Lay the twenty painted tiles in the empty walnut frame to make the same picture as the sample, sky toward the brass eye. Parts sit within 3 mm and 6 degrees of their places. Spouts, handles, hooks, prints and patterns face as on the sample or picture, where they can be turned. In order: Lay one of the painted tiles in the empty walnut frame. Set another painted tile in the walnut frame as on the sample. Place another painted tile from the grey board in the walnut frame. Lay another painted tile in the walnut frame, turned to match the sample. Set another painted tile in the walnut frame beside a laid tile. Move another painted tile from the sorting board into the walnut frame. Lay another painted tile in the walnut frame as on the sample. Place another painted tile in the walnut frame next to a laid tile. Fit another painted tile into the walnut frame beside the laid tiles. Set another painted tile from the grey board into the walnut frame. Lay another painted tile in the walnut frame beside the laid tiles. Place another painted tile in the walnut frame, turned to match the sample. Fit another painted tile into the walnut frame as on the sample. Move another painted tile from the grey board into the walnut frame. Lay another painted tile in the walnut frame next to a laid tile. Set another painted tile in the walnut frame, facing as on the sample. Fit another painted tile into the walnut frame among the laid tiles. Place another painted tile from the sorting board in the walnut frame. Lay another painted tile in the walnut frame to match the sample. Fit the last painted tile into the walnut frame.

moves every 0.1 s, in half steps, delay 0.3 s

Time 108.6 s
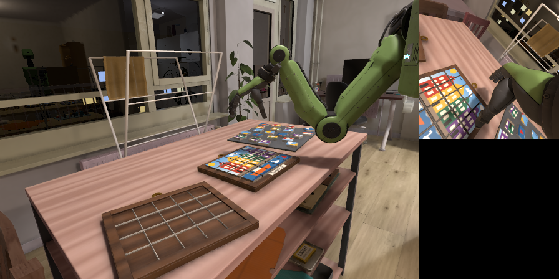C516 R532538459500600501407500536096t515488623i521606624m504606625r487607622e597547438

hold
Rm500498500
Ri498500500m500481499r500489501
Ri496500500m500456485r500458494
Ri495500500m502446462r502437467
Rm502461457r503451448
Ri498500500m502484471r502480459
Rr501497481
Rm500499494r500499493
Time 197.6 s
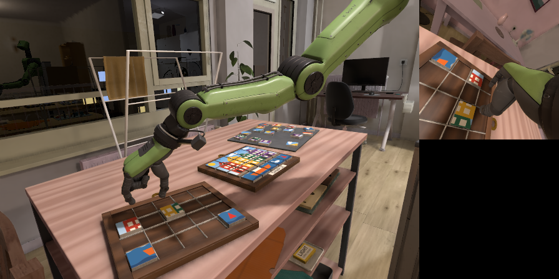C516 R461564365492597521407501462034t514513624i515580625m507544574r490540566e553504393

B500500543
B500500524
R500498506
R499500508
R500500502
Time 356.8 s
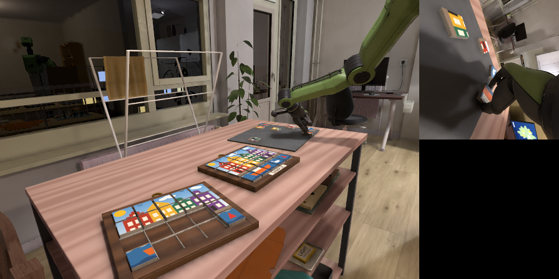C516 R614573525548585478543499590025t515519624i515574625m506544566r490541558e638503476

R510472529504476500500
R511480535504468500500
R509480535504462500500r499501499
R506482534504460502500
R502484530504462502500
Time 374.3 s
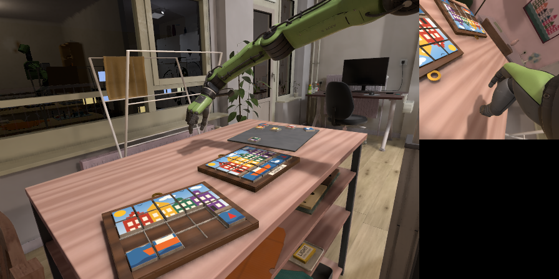C516 R485554484480597513438498421034t515513624i515580625m506544574r490540566e559478459

B446500492
B440501491
B435501491
B432501491
B430500492
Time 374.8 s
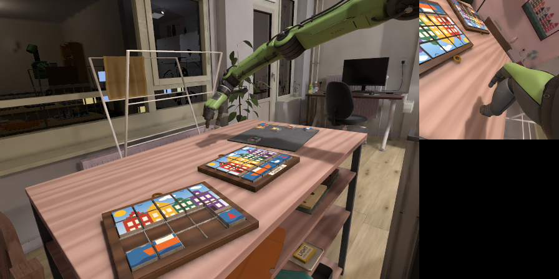C516 R506554508480597513436497423034t515513624i515580625m506544574r490540566e578478481

B429501491
B429501490
B431501490
B434500493
B439500493
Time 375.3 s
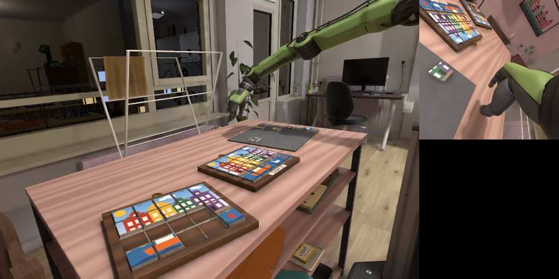C516 R535554541480597514433497425034t515513624i515580625m506544574r490540566e607478511

B445500492
B451500492
B458500494
B466500495
B476500496
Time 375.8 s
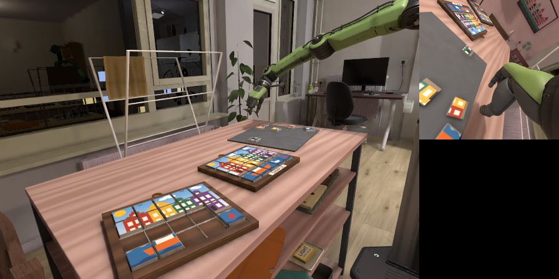C516 R561554568481597514432497427034t515513624i515580625m506544574r490540566e632478536

B485500497
hold
hold
hold
hold
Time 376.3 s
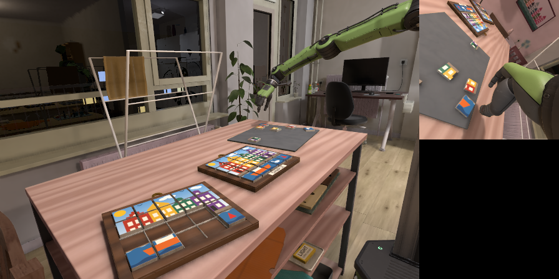C516 R571554578481597514431497428034t515513624i515580625m506544574r490540566e641478545

hold
R502502502
R506518502502502502500
R510538503504506502500
R514562505508510505500
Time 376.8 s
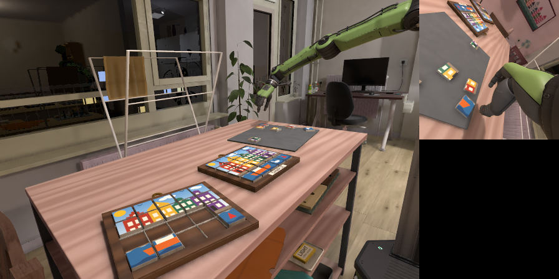C516 R571554578481597515431497428034t515513624i515580625m506544574r490540566e641478545

R517578507513512509500
R512572505515512509500
R506552502513510507500
R502532498508506505500
R500520498504504504500t501504500i500496500
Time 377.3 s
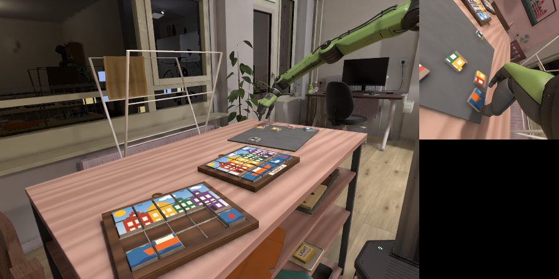C516 R574570579477594524425499434034t515513624i515580625m506544574r490540566e646485546

Rt501511500i500489500
R500502500500500502500t500505500i500496500r500500499
Rt501508499i501493499m500500497r500500497
Rt501511498i501490498
Rm500500497r500500497
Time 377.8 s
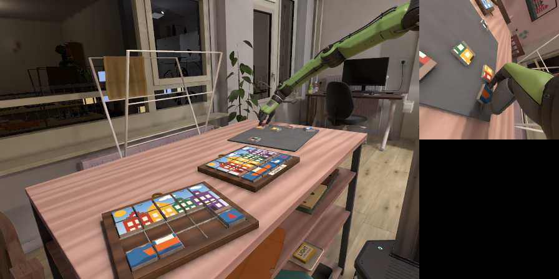C516 R574575579475592529423499437026t515518624i515575625m506544574r490540566e648488545

Rt501511498i501489498m500500497r500500497
Rm500500497r500500497
Rm500500497r500500497
R500496500m500500497r500500497
R500482500e500482500
R500464500m500500497r500501498e500464500
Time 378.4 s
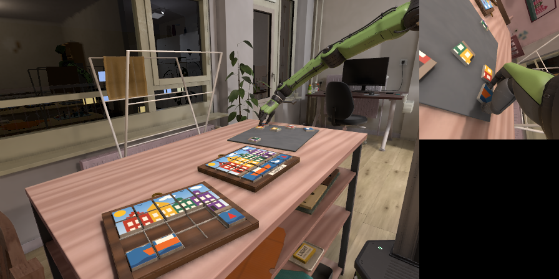C516 R574575579475592529423499436025t515519624i515574625m506544568r490541560e648488545

R502454498e500454500
R504456498e502456500
R502468498m500501498r500501499e500468500
hold
hold
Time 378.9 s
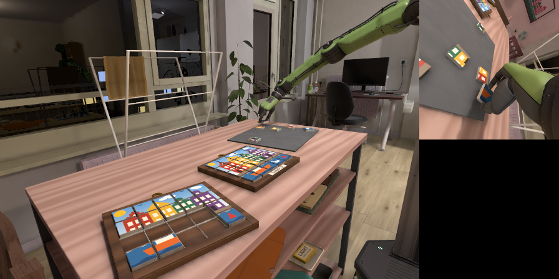C516 R574567579475592529423499436025t515519624i515574625m506544564r490542557e648480545

hold
hold
hold
B501500500
B505500500
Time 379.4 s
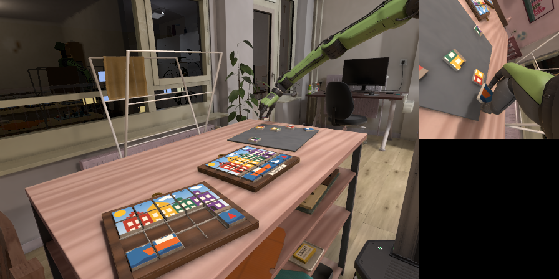C516 R574565579475592529423499436025t515519624i515574625m506545563r490542556e648478545

B514500502
B524500504
B533500505
B541500507
B549500508
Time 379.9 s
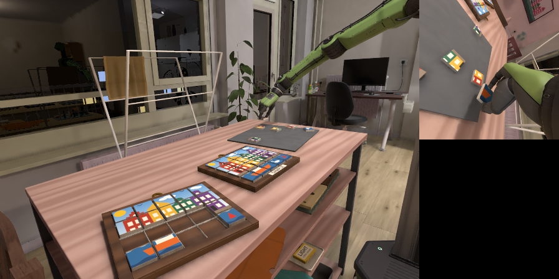C516 R571565577475592529423499436025t515519624i515574625m506545563r490542556e644478541

B556501509
B561501509
B565501509
B569501508
B571501509
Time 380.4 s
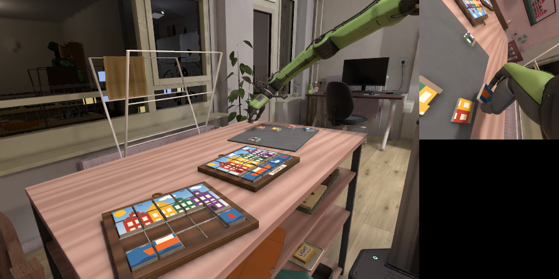C516 R550565555474592528425499434025t515519624i515574625m506545563r490542556e622478520

B572501509
B570501509
B568501509
B565500508
B561500508
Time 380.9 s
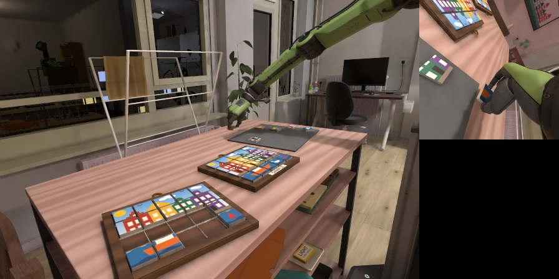C516 R517565519473592527427499431025t515519624i515574625m506545563r490542556e593478491

B555500508
B549500509
B541500506
B532500505
B523500504
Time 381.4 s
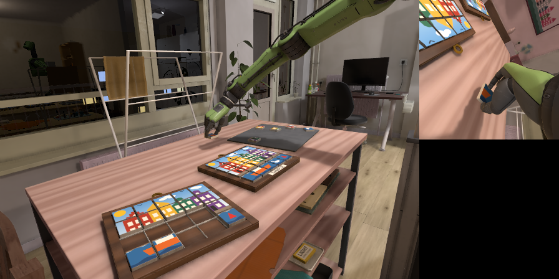C516 R495565493472592527429499429025t515519624i515574625m506545563r490542556e570478465

B514500502
B505500503
B500500513
B499500530
R500498496 B500500548
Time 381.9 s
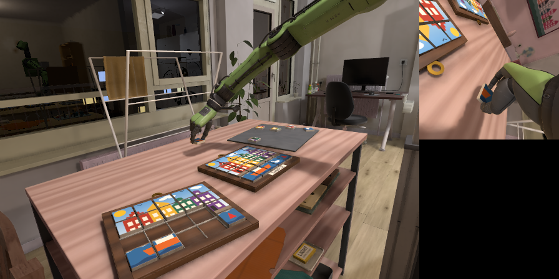C516 R484565481472592526430499428025t515519624i515574625m506545563r490542556e562478456

B500500560
R495498492 B500500565
R500498496502500500500 B500500564
B500500556
B500500542
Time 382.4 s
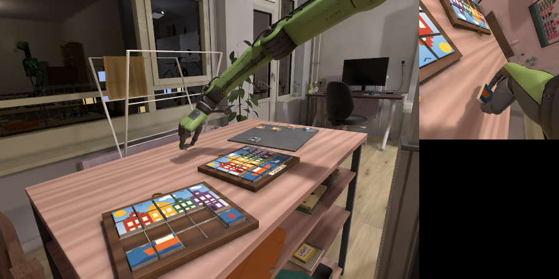C516 R471565455468592521442499419025t515519624i515574625m506545563r490542556e550478439

R502500502 B500500524
R500500504
R502500506
hold
hold
